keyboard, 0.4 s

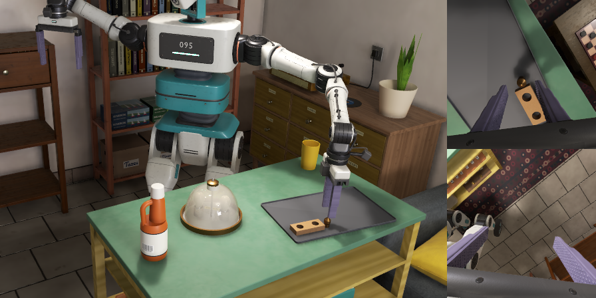R -554 539 1846, 0 100 0, -97 0 23, 128. L 375 844 1429, -1 100 0, 10 1 -100, 54. Base. Camera 914, 2 42 91, 100 -5 0

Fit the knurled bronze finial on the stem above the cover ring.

L> d1 f7
